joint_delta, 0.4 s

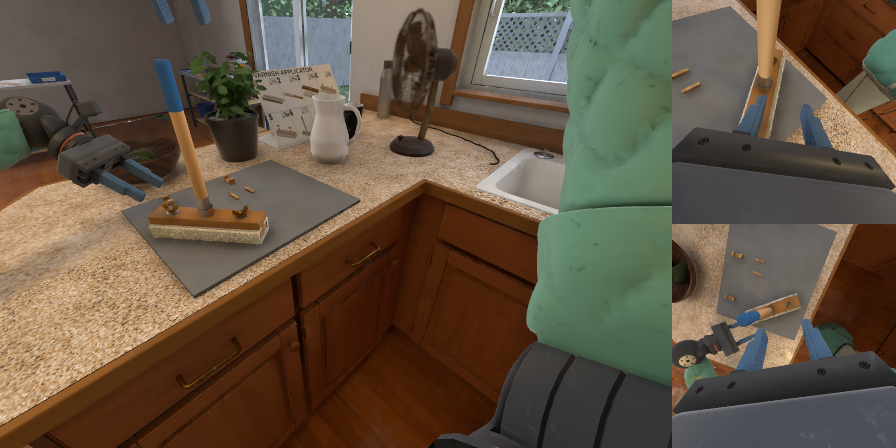R joints 151 33 -118 102 -57 94 101, 666 -143 423, 20 -19 -96, -71 -71 -1, 48. L joints 88 32 -77 88 -41 83 -70, 758 -16 145, -51 -64 -57, -79 62 0, 48. Torso joints 542. Base. Camera 136 -48 409, 68 -46 -57, -55 -83 1

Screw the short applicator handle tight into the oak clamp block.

R514563516619400445390500 L500499500497501503498500 B500500500
